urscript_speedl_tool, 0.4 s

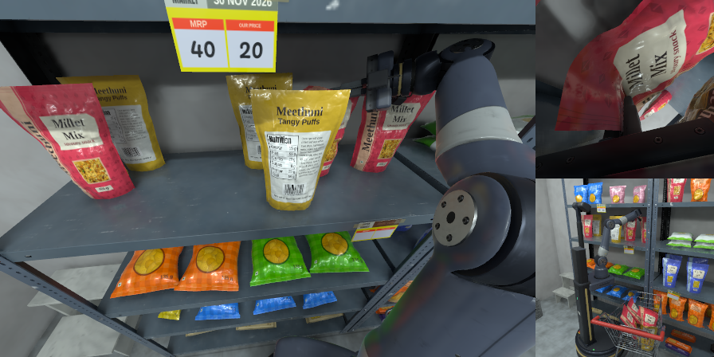R 170 107 492, -83 30 46, 6 88 -46, 2. Base. Head 13 38. Camera 1616, 0 61 79, 100 0 0

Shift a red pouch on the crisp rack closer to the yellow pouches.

speedl(in_tool([0.003, 0.006, 0.004, 0.00, 0.00, 0.00]), a=5)
rq_move(254)
set_base([0.000, 0.000, 0.000])
set_head([0.00, 0.00])
